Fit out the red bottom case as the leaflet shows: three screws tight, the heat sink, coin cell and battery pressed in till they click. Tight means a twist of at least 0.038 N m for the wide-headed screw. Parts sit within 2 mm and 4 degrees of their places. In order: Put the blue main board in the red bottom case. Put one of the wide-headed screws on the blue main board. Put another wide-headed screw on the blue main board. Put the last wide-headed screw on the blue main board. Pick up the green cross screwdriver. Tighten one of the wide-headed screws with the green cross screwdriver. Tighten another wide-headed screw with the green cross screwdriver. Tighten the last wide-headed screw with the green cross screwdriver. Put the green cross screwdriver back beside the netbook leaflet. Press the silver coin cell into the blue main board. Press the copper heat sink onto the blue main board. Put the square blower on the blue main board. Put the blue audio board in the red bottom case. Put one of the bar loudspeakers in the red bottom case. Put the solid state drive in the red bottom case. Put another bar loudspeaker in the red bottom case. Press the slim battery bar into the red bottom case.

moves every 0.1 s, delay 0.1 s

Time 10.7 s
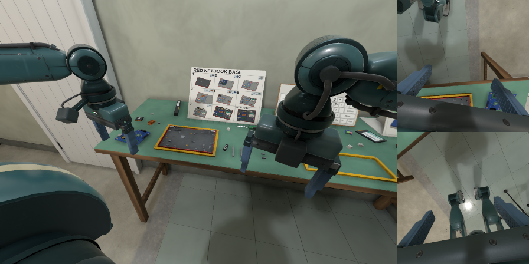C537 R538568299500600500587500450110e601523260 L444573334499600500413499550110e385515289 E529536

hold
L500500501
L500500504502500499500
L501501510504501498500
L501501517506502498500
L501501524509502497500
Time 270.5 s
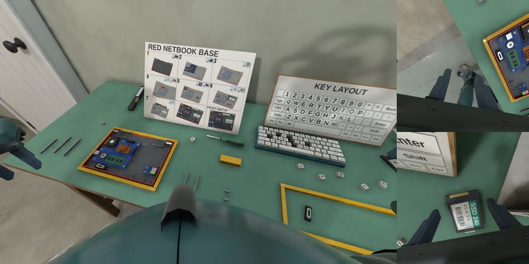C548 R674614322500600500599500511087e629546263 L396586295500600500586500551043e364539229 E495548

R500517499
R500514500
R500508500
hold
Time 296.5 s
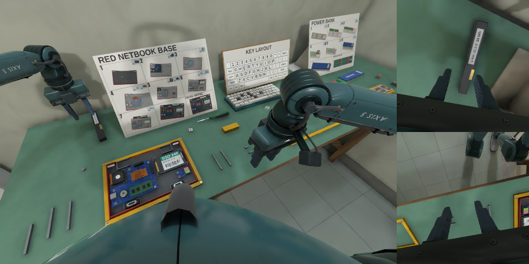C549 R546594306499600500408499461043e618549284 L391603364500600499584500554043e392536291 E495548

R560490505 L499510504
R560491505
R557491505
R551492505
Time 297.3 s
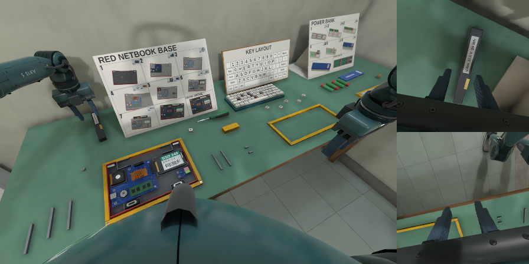C548 R590587309499600500408499461043e633537248 L391607367500600500584500554043e396539294 E495548

hold
hold
L500507504500499500500
L500514508
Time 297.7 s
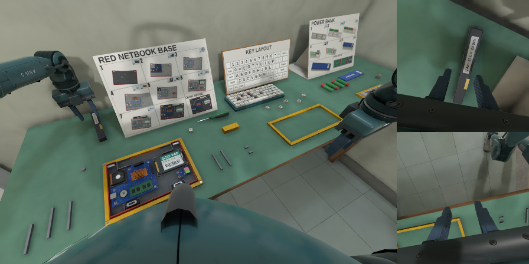C548 R591586309500600500408500461043e633537247 L390607368500600500584500554043e396539294 E495548

L501519509
L500520507
L500519504
L500516502
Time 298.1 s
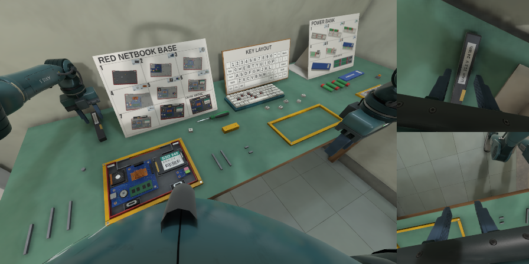C548 R591586309500600500408500461043e633537247 L390615371500600500584500555043e403545299 E495548

L500509501
hold
hold
L499500499500499500460
L499500500500499500460
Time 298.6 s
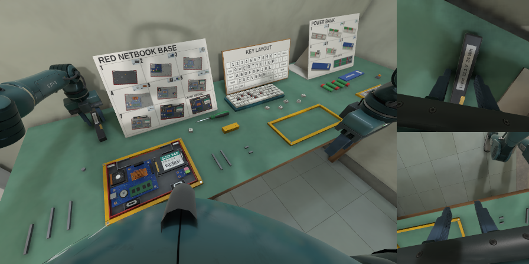C548 R591586309500600500408500461043e633537247 L391619371500600500584500555043e406548300 E495548

L500500500500500500460
L501500500500501500466
hold
hold
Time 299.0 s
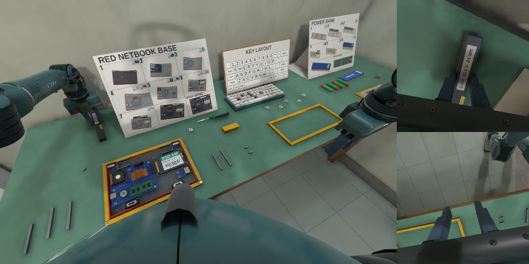C548 R591586309500600500408500461043e633537247 L391619371500600500583500555026e406548300 E495548

hold
hold
L500490500
L500479499
L503472491501503500500
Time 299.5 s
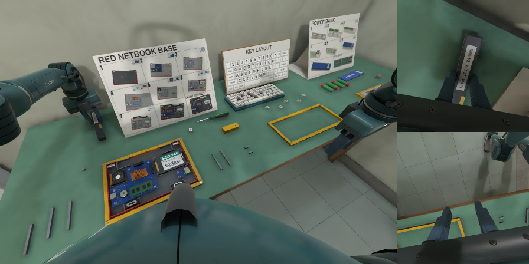C549 R591586309500600500408500461043e633537247 L390616371500600500584500555026e405547299 E495548

L508472481500506500500
L511481471500510500500e463473471
L515492464499513500500e466481468
L518499457499514499500e468487467
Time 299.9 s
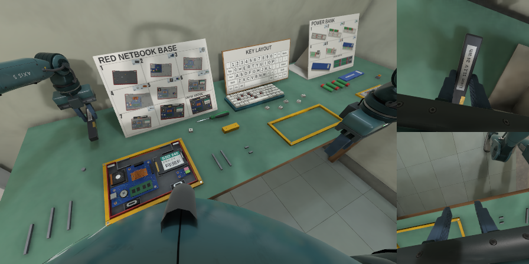C548 R591587309500600500408500461043e633537247 L394607362499600501589500545026e391536291 E495548

L520499453499516499500e470491464
L523499451499518499500e474493465
L526500451499519500500
L530500455499520500500
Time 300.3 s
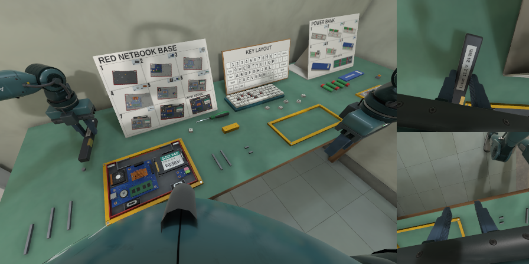C548 R591587309500600500408500461043e633537247 L403607341500600501598500522026e378532276 E495548

L536500463499523500500
L542500474499528500500
L545500484499534500500
L547500493499537500500
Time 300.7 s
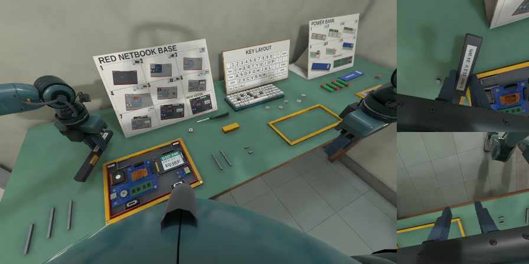C548 R591587309500600500408500461043e633537247 L419607327500600500599501484026e375532270 E495548

L550500501500537500500e521496530
L553500505500536499500e527495534
L554500507499536499500e530497534
L551501508500535500500e533500533
